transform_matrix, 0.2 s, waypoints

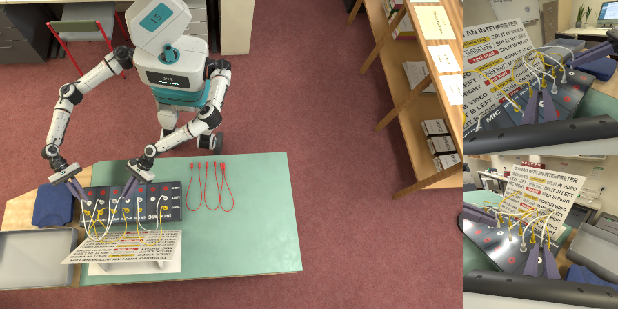R 739 -286 114, 64 59 -50, 68 -73 0, 11. L 692 -104 115, 75 -42 -50, -49 -87 0, 11. Base. Camera 962 401 1507, -37 -3 -93, -15 99 2
right matrix: 0.364 0.681 0.635 0.739 0.337 -0.732 0.592 -0.286 0.868 -0.001 -0.496 0.114; gripper: 0.011
left matrix: 0.439 -0.488 0.755 0.692 -0.245 -0.873 -0.422 -0.104 0.865 0.000 -0.502 0.115; gripper: 0.011
base: 0.000 0.000 0.000

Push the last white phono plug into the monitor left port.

right matrix: 0.364 0.681 0.635 0.738 0.337 -0.733 0.592 -0.286 0.868 -0.002 -0.496 0.109; gripper: 0.000
left matrix: 0.429 -0.488 0.761 0.692 -0.240 -0.873 -0.425 -0.104 0.871 0.000 -0.491 0.109; gripper: 0.000
